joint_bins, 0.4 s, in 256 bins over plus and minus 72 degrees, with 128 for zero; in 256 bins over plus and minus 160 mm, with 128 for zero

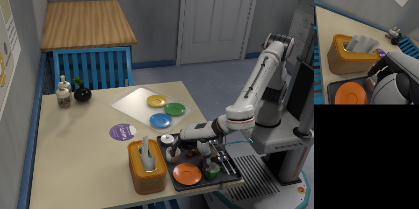R joints -44 27 82 -67 88 75, 610 328 838, 4 -2 -100, 71 -70 4, 80, tips 21 -2 177, 21 136 178, 9 62 105, -14 57 93, -30 55 85. Torso joints 299. Base. Camera 950 1082 1655, -22 -79 -57, -97 25 3

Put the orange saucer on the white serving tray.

128 133 131 129 121 137 149 128 128 128 128 128 128 128 128 128 128 128 128 128 128 128 128 128 128 128
